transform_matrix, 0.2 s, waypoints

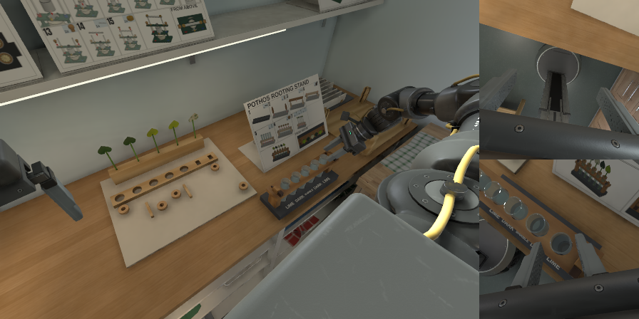R 359 -692 1026, 42 41 -81, 71 -70 1, 44. L 379 75 1349, 0 0 -100, 0 -100 0, 110. Base. Head -40 46. Camera 112 -52 1616, 53 -45 -72, -64 -77 0
right matrix: 0.565 0.710 0.421 0.359 0.579 -0.704 0.410 -0.692 0.588 0.012 -0.809 1.026; gripper: 0.044
left matrix: 1.000 0.000 -0.001 0.379 0.000 -1.000 0.001 0.075 -0.001 -0.001 -1.000 1.349; gripper: 0.110
base: 0.000 0.000 0.000
head: -0.698 0.805

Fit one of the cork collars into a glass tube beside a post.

right matrix: 0.578 0.700 0.419 0.370 0.573 -0.714 0.401 -0.665 0.580 0.008 -0.814 1.045; gripper: 0.050
left matrix: 1.000 0.000 -0.001 0.380 0.000 -1.000 0.000 0.075 -0.001 0.000 -1.000 1.349
